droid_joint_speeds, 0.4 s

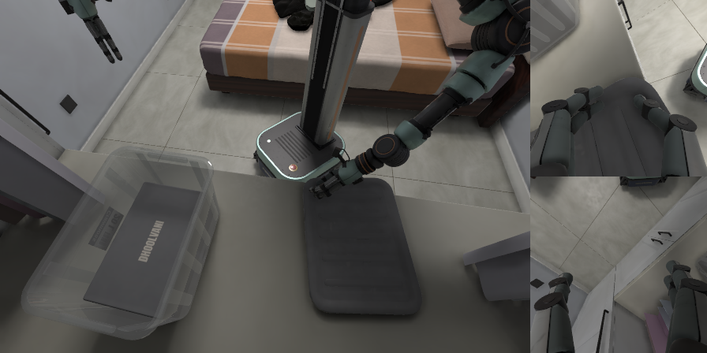R joints 58 0 58 0 -115 -90, 656 -237 315, 0 0 -100, 0 100 0, 126, tips 0 -75 146, 12 74 147, -12 74 147. L joints -45 58 94 126 -18 -40, 331 433 49, 60 -35 -72, -79 -43 -45, 41, tips 0 29 145, 12 -29 147, -12 -28 146. Torso joints 694. Camera 659 647 731, -27 -43 -86, -82 57 -3

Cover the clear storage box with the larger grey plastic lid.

[0.00, 0.00, 0.00, 0.00, 0.00, 0.00, 0.00, 0.000, 0.000, 0.000, 0.000, 0.000, 0.000, 0.000, 0.000, 0.000, 0.30, -0.35, 0.17, -1.44, -0.18, 1.18, 0.61, 0.000, 0.000, 0.000, 0.000, 0.000, 0.000, 0.000, 0.000, 0.000, 0.000]
